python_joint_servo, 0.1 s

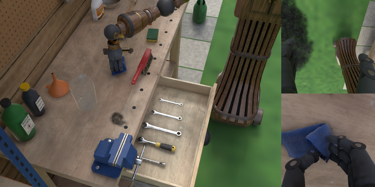R joints 38 50 49 40 -96 -51, 532 -695 204, 4 2 -100, 93 35 5, 8, tips 0 -17 143, 23 8 145, 0 8 146, -23 8 146. L joints -10 141 120 -47 58 -68, 435 370 454, 0 0 -100, 0 -100 0, 126, tips 0 76 145, 23 -74 147, 0 -74 147, -23 -74 147. Torso joints 791. Camera 1517 -176 1350, -58 -23 -78, -32 95 -5
right.servo_j([0.657, 0.869, 0.855, 0.695, -1.671, -0.887])
right.gripper.move(0.008)
right.move_thumb(0.000, -0.017, 0.143)
right.move_index(0.023, 0.008, 0.145)
right.move_middle(0.000, 0.008, 0.146)
right.move_ring(-0.023, 0.008, 0.146)
left.servo_j([-0.173, 2.464, 2.100, -0.820, 1.005, -1.187])
left.gripper.move(0.126)
left.move_thumb(0.000, 0.076, 0.145)
left.move_index(0.023, -0.074, 0.147)
left.move_middle(0.000, -0.074, 0.147)
left.move_ring(-0.023, -0.074, 0.147)
torso.move(0.791)

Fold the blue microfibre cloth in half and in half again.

right.servo_j([0.773, 0.828, 0.781, 0.574, -1.719, -0.918])
right.gripper.move(0.004)
right.move_thumb(0.000, -0.016, 0.143)
right.move_index(0.023, 0.007, 0.145)
right.move_middle(0.000, 0.007, 0.145)
